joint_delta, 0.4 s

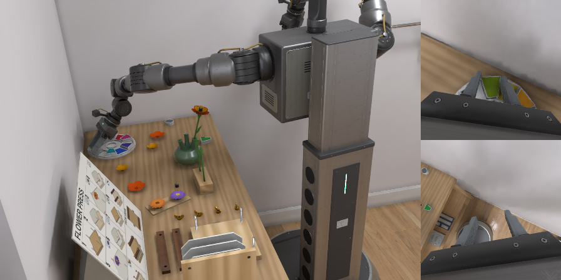R joints 139 20 -109 126 -62 14 -13, 467 -108 364, 37 10 -92, 48 -87 10, 59. L joints 77 56 -106 51 -68 -34 4, 478 774 38, -9 70 -71, 100 9 -3, 42. Torso joints 675. Base. Camera -1322 848 962, 84 -27 -47, -34 -94 -6

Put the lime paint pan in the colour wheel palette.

L499514515498518540478491
